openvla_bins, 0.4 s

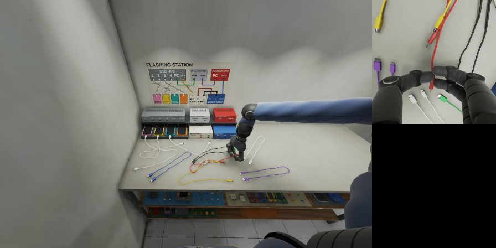R 327 219 855, 0 76 65, -29 -62 73, 0, tips 0 -12 159, 15 6 159, -15 10 160. Base. Camera 759, 0 -76 -65

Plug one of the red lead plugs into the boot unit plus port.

126 105 144 127 56 65 0 128 128 128 128 128 128 128 128 128 128 128 128
